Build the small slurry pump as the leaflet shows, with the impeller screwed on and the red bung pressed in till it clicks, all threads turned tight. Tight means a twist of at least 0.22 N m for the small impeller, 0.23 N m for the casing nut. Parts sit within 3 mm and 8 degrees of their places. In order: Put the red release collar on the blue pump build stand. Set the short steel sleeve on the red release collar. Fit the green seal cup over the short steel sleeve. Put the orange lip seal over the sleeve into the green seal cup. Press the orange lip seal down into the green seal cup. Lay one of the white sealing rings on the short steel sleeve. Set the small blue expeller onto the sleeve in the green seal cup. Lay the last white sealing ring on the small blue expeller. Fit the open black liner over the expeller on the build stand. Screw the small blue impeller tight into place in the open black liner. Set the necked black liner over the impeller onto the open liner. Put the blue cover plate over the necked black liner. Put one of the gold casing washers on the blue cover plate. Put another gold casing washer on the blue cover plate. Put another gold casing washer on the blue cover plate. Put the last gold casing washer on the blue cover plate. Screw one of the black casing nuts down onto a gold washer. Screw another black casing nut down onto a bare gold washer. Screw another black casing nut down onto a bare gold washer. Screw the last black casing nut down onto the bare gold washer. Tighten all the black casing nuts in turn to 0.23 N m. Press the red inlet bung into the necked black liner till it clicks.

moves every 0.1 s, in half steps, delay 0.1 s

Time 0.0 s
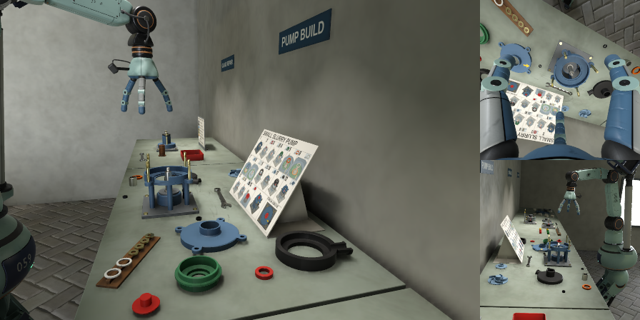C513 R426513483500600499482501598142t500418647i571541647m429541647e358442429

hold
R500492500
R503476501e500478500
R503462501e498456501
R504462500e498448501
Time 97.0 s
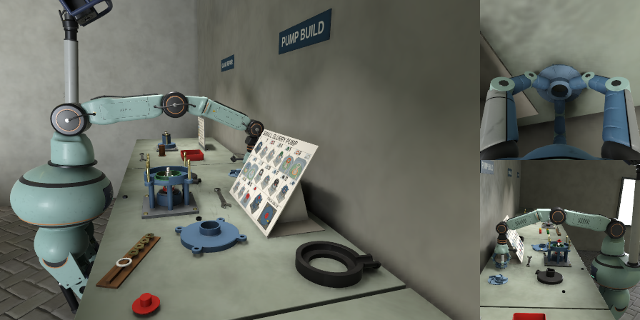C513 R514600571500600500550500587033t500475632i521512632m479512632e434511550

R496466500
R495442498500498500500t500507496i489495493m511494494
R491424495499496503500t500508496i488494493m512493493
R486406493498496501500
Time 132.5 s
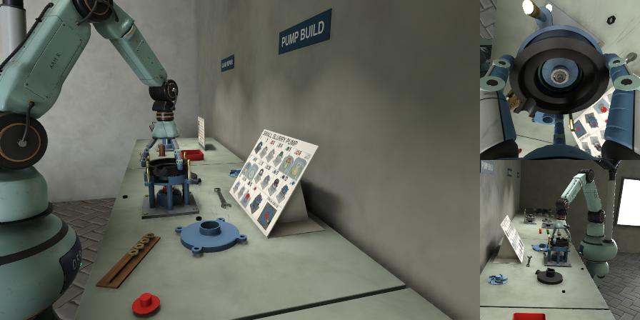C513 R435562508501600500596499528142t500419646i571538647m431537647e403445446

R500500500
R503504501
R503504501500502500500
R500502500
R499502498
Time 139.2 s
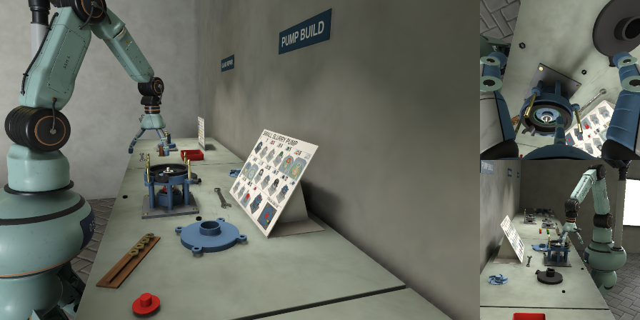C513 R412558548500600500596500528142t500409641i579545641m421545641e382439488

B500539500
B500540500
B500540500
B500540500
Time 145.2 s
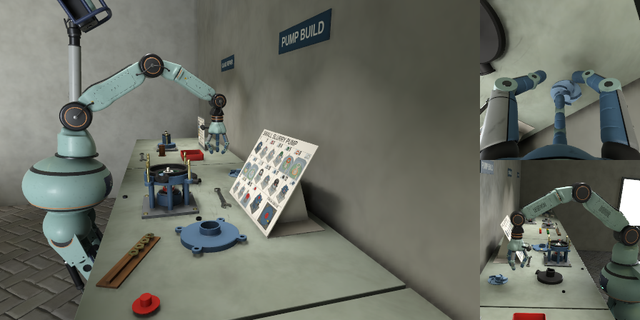C513 R475574625499600500582500558044t500466646i525514646m476514646e402475594

R586524476499490498500t500511497i489494496m511494496
R583530475500492500500t500501501i502501501m498501501
R576532478502492499500t500498501
R557536485501494497500
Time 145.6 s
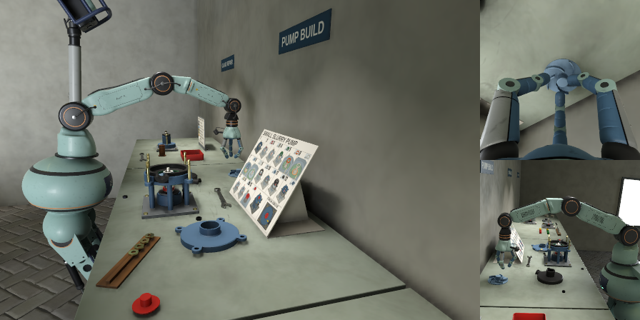C513 R493580619499600500578501563038t500471646i523513646m477513646e413496592

R536536492499496498500
R519530498499498498500m498501500
R507520501
R501508502
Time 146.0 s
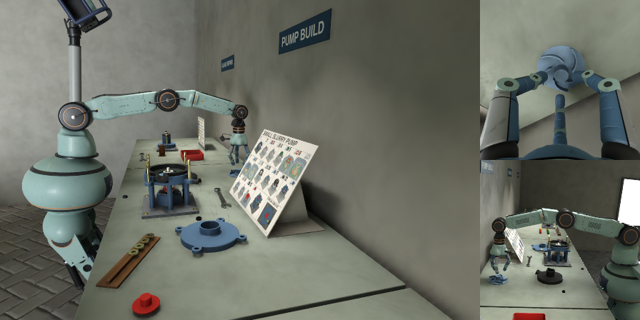C513 R497587618499600500576501564045t500469646i526515647m474515647e416508592

hold
R500500500
hold
hold
hold
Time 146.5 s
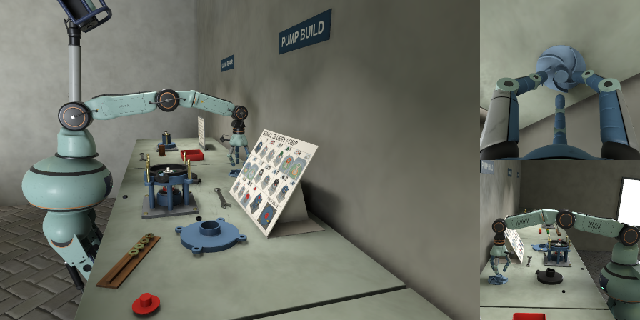C513 R497587618500600500576500564046t500469646i526515647m473516647e416508592

R501510502
R501522502
R501532502
R502534499502500499500
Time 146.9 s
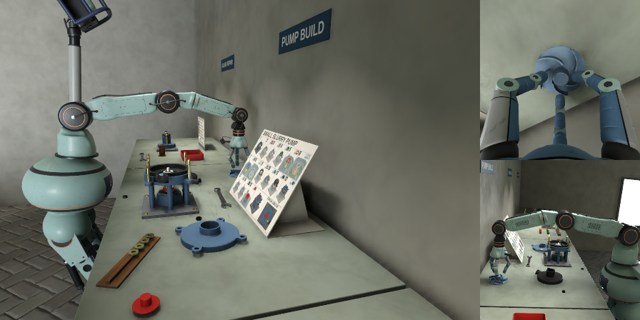C513 R497591618500600500576501564046t500469646i526515647m473516647e417511592

R502528499
R500518500
hold
R500504500
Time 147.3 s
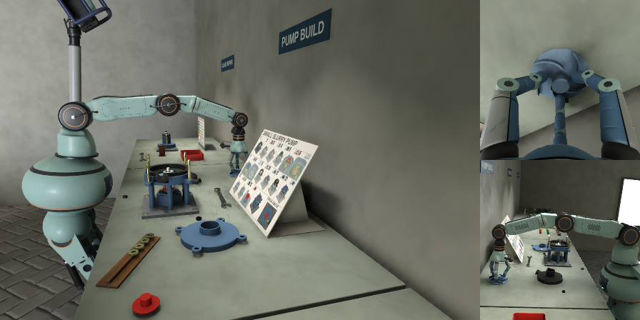C513 R498595618500600501576500564045t500469646i526515646m473516647e417513592

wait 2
R500500500t500506500i496497500m505497500
Rt500512500i490494500m511494500
Rt500512500i490494500
hold
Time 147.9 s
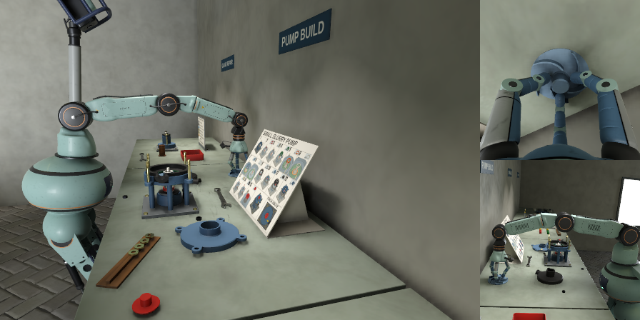C513 R497596618500600501577500564030t500476647i519511647m480512647e417513592

Rt500503498i497498498m504497497
Rt500509494i489494493m512492492
Rt500515491i482489488m520487487
R500498500i482490489m519488488
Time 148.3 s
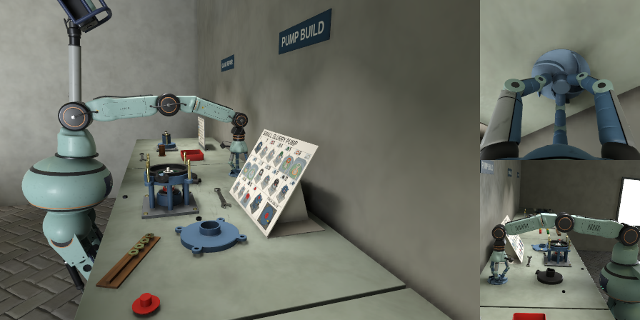C513 R498596618500600500577500564028t500477646i518510645m481512646e417513592

Ri483491490m518489489
Ri483493491
Ri483496492m517488490
Rt500513494
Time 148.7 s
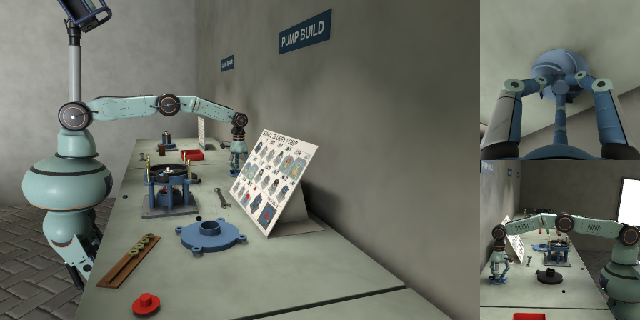C513 R498596618500600500577500564026t500479645i518507645m482512645e417513592

hold
Rt500508497i488501496m510491494
R500496500m510490494
R500494500
Rm512490494
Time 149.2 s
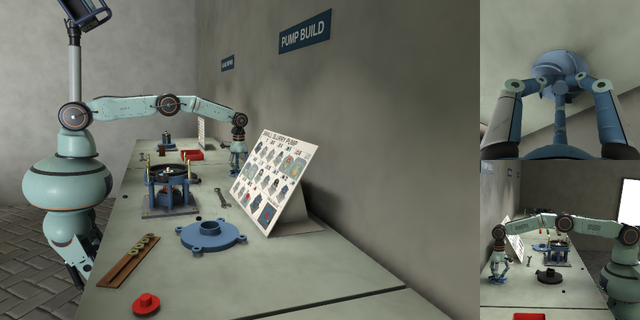C513 R498596618500600500576500564026t500479645i517508645m480511646e417513592

hold
hold
R500490500
R499484498t500506497m514493493
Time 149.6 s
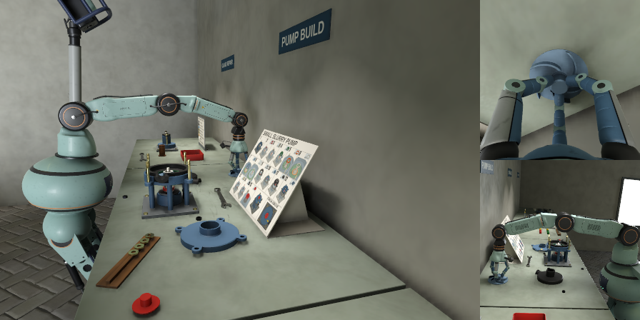C513 R498595618500600500576500564025t500480645i516510645m480510646e417513592

R499474498
R496460497499496498500t500507497i490497495m516493492
R490442489500488500500t500508497i488496494m517491491
R485426478500478500500t500510495i486494492m519490489
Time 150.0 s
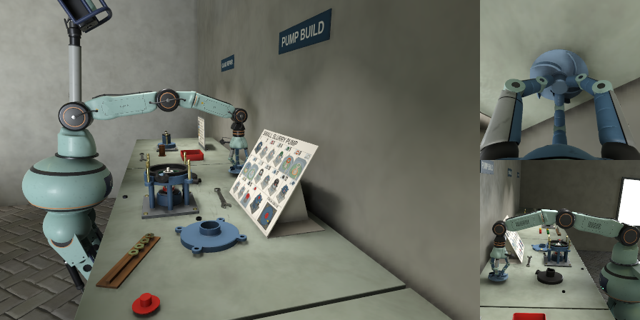C513 R497587617500600500574500568024t500480645i515510644m480510646e416504591

R475420461500472500500i485494492m520489488
R465418444500468500500t500510495m520490488
R458428429498466501500
R456438419498464501500m520490489
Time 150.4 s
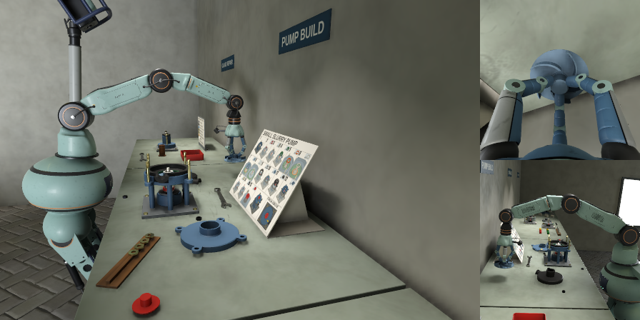C513 R490571606500600501556499583024t500481645i515510644m481510645e409482584

R454448416498466501500
R451454415498466501500m520491489
R451458413498466501500
R451460413500466500500
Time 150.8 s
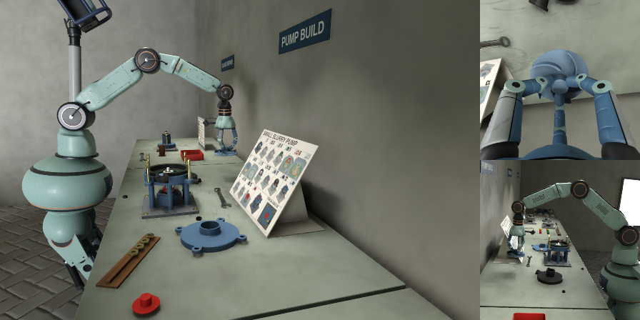C513 R480561587500600500532500595024t500481644i515510644m481511645e399464575

R450460411500466500500
R452462410498466501500
R452462410498466501500
R451462415498466501500
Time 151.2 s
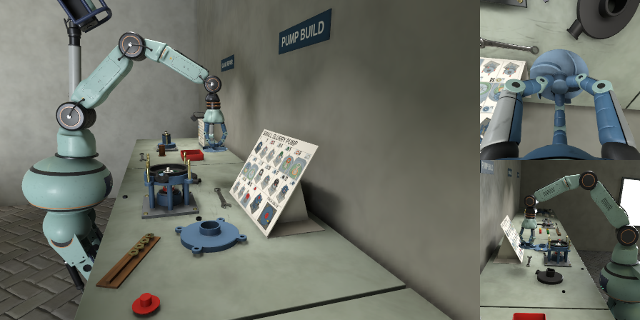C513 R468553568501600501507499600024t500481644i515510644m481511645e389453566

R451460413498466501500
R450460411498466501500
R452460410498466501500m521491488
R452462410498466501500
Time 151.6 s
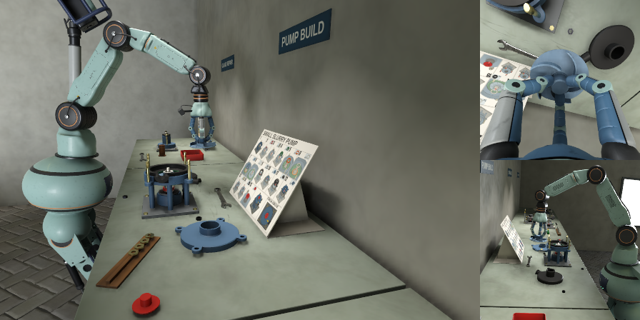C513 R457545548500600500481500598024t500481644i515510644m481511645e378445559

R451462413498466501500
R450462411498466501500
R450468411498466501500
R451478408498466501500
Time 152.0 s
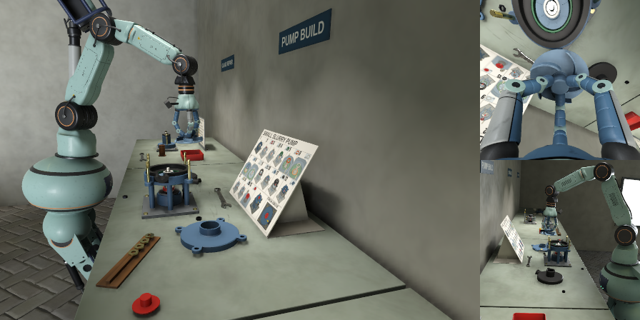C513 R446537529500600500456500590024t500481644i516510644m482511645e370440554

R452498410498464501500
R454520416498466501500
R462550434498466501500
R477570456498470501500
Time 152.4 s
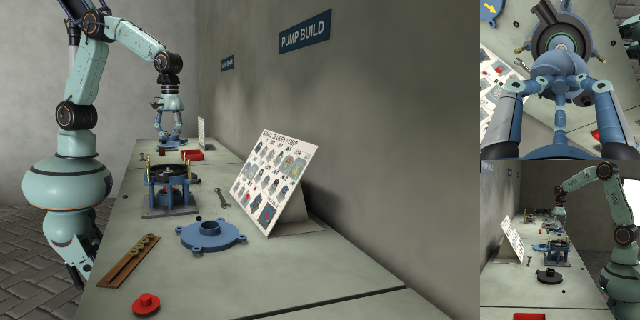C513 R436542511500600500434500576024t500481644i516510644m482511645e368440549

R489568476498478501500
R494556492498486501500
R497536499
R500520500499498498500t499509496m521490488
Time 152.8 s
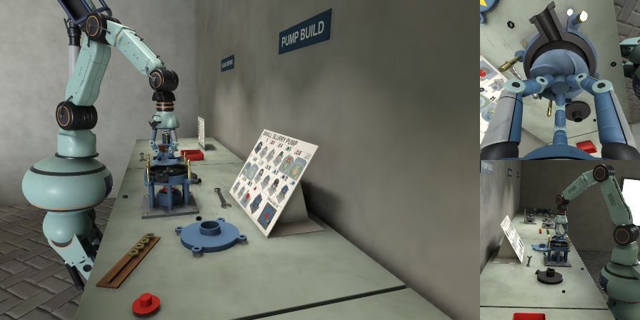C513 R434555508499600500426500567024t500481644i516510644m482511645e372443545

R500506500
R500500500
hold
hold
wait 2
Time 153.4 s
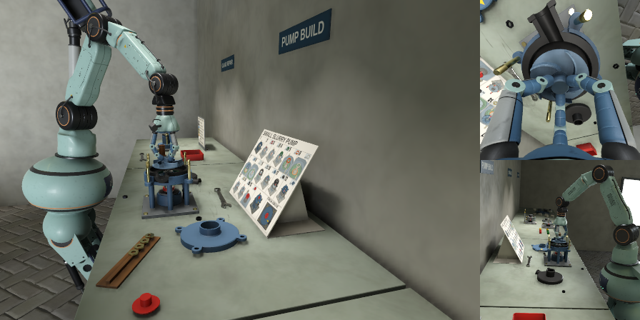C513 R434557508500600499426500567024t500481644i516510644m482511645e373444545

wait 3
R498498501
hold
R500498500
R500498500t499508496m522490487
hold
hold
R500500500496500502500
R501504502495502503500
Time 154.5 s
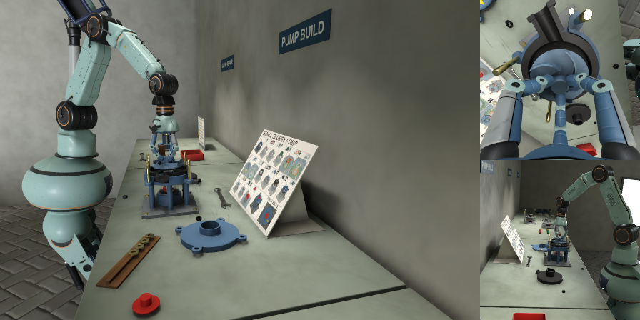C513 R434557508500600498426501567024t500480645i516509644m482511645e373444545

R499504503
R498502501
R500502500
R500504500
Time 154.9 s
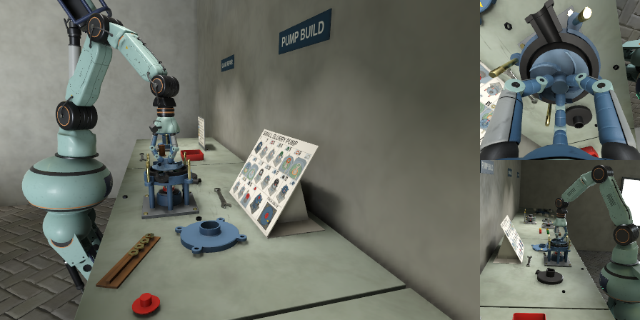C513 R434558508499600497427501568024t500480645i516509644m482511645e374444545

R500504500
R500504500
R500504500t499508497i484496492
R500504500
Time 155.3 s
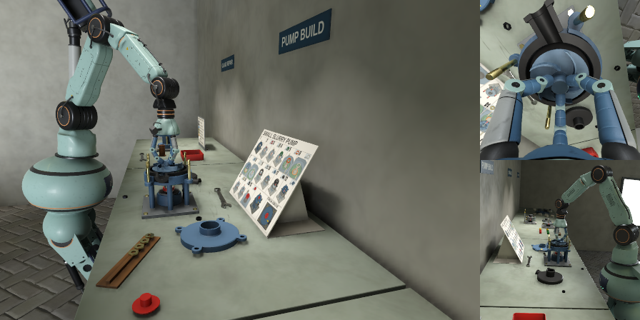C513 R434560508499600497427501568024t500480645i516509644m482511645e374444545

R500504500
R500504500t499509496m522489487
Rt499509496
R500500500t499508496
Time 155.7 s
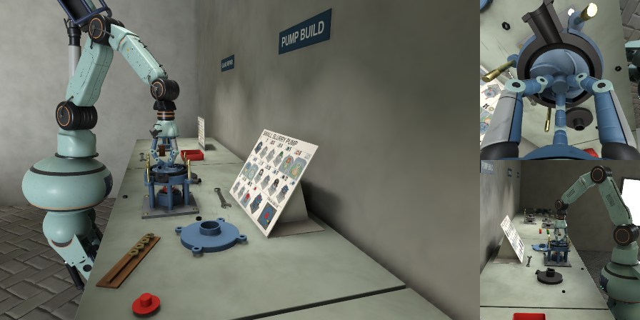C513 R434561508499600497427501568024t500481645i516510644m482511645e375445544

Rt499508497i484496492
Rt499508497
R500500500500508500500t499508497
R500500500501546502500t499508496
R500500500501588502500
R500500500500606500500
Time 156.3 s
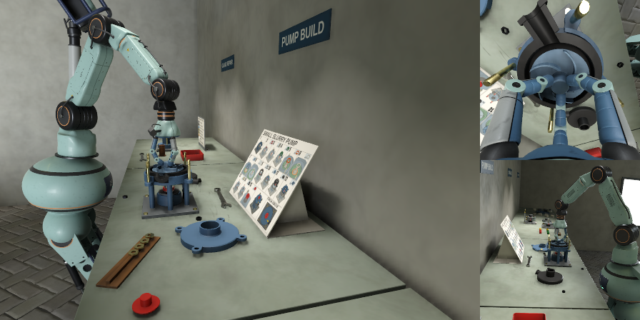C513 R434561508498600497445501583024t500481645i517509644m483512645e376445544

R500498500502608499500
R500498500502612499500
R500500500500612500500t499508497i483497492
R500498500500610500500t499507497m521487486
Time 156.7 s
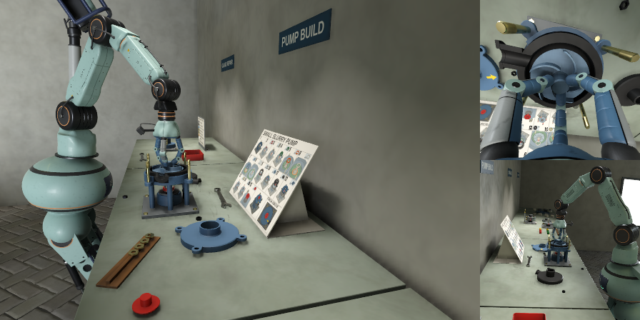C513 R434561508497600500524501597024t500481644i517509644m483512645e376446543

R502498499502608499500t499507497
R501498497502610499500t499508497i483498492
R501498497502610499500t499508497
R501498497500612500500t499508497
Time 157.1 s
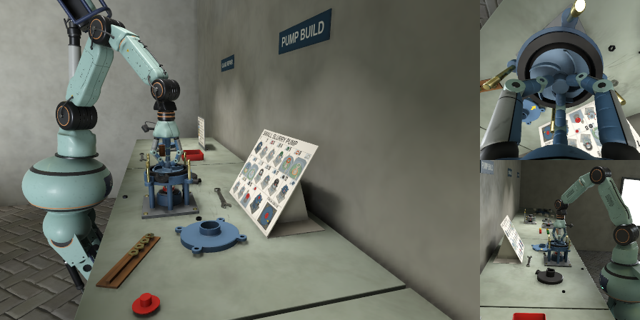C513 R434561508498600502588501548024t500481645i517510644m483512645e376446543

R499498498500610500500t499508497i482498492
R499498498502610499500t499508497
R499498498502612499500t499508497
R499498498500610500500t499508497
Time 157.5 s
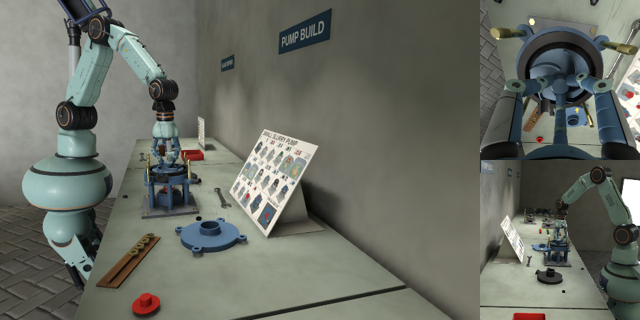C513 R434561509500600504594501467024t500481645i517510644m483511645e375445543

R499498498500610500500
R499498498500608500500
R498498496500610500500
R499498498500610500500
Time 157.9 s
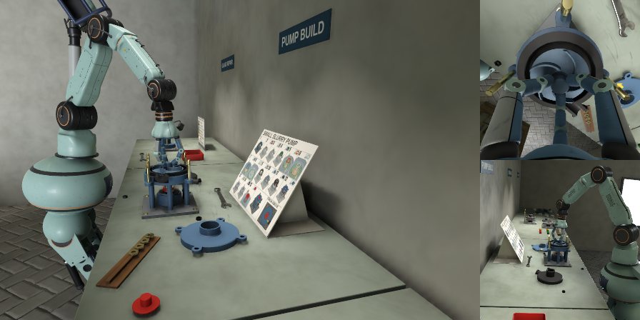C513 R435561509502600503548501412024t500480645i517510644m483511645e374445543

R499498498500610500500
R497498499500610500500
R497498499500608500500
R497498499500610500500
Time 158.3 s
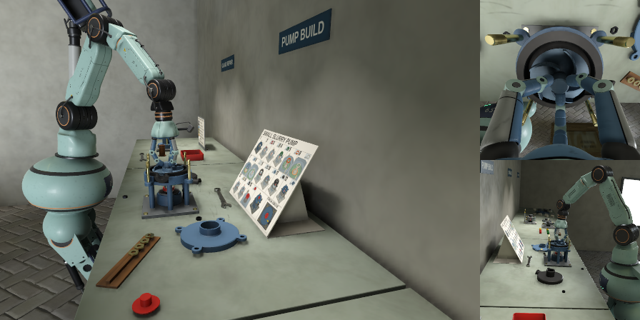C513 R435561508504600500458501409024t500480645i517510644m483511645e373444544

R499498498500610500500
R500498500501610502500
R500498500501610502500t499509496m520489488
R500498500500610500500
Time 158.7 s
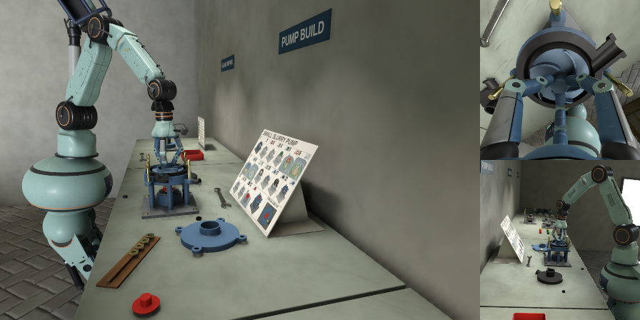C513 R435561508502600498405501470024t500480645i516510644m483511645e374444544

R500496500500602500500
R500496500500564500500
R500498500501522502500
Rt499508496
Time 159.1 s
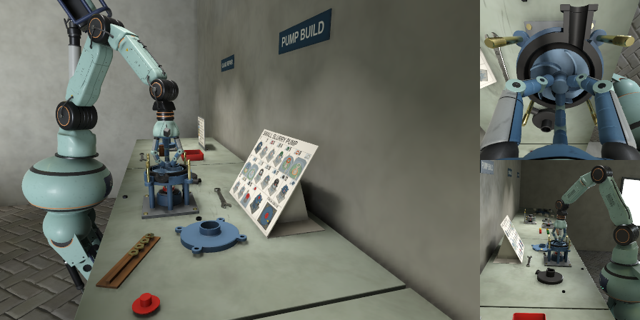C513 R435561508500600496404501528024t500480645i516511644m482511645e375445545

Rt499508496
R498500501t499506497i488497494m516491491
R498500501500498500500t500502499i496499498m506497497
R500498500500496500500t500499500i501501500m499501500
R500498500504490500500t500497500i502502500m497502500
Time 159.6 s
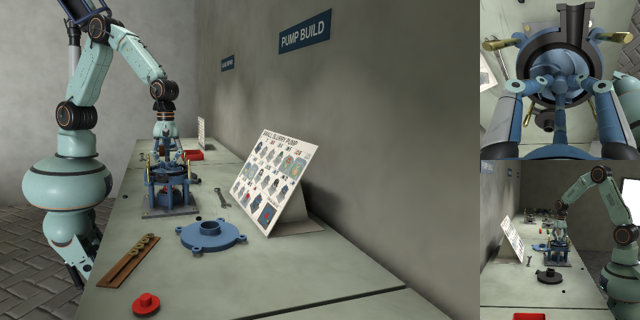C513 R434561508500600497404501528025t500480645i517511644m482511645e375445545

R500496500506480499500t500495500i504503500m496503500
R499494498504444500500t500489501i509505501m492505501
R499494498500404500500i509504502m493504501
R500498500500384500500
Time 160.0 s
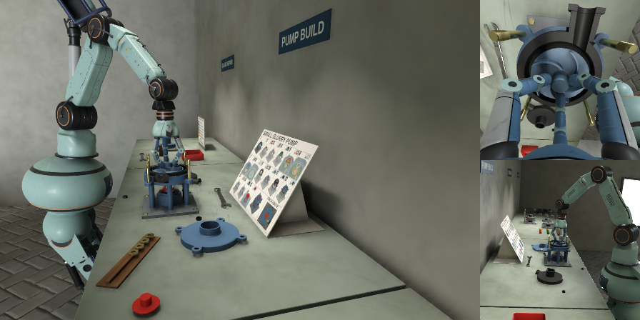C513 R434560508500600500400500496039t500472646i522514645m476515646e374445544

R500500500500384500500m497501501
R500500500500382500500i502500501
R500500500500384500500
R500500500499382498500
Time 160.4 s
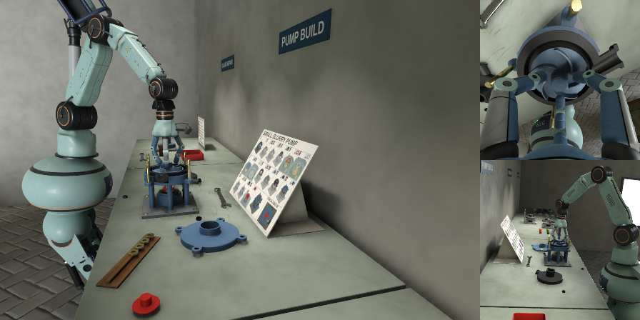C513 R434560508500600500431500427048t500468646i527516646m472516647e374445544

R500500500499382498500
R500500500498382501500
R500500500498380501500
R500500500500382500500
